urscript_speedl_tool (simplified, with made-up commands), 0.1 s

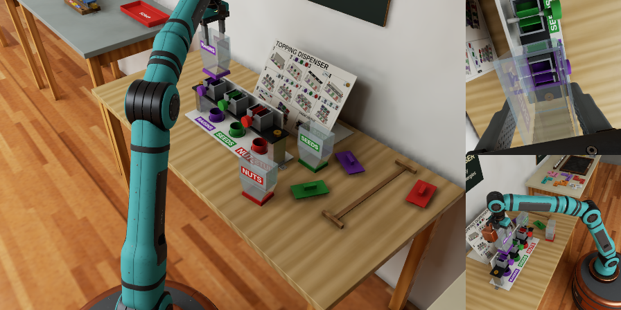R -89 631 1400, 0 100 0, -78 0 -62, 58. Base. Camera 1000, -2 64 77, 100 4 0

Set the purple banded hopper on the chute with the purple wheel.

speedl(in_tool([-0.070, -0.020, 0.099, 0.00, 0.00, 0.00]), a=5)
rq_move(145)
set_base([0.000, 0.000, 0.00])
